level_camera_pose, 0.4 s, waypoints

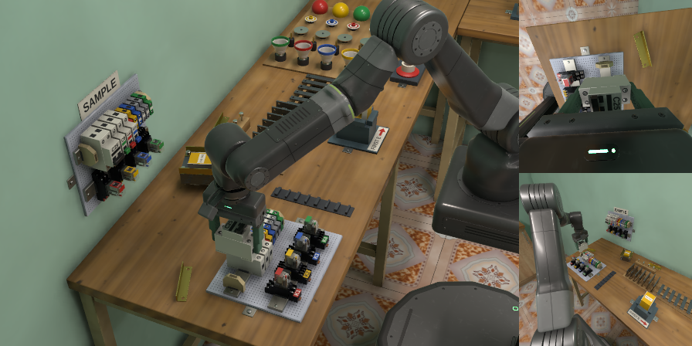R -75 932 944, 0 100 0, -91 0 41, 80. Base. Camera 1058, -2 63 78, 100 3 0
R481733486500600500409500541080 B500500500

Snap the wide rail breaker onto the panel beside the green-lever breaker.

R481746486500600501409500540070
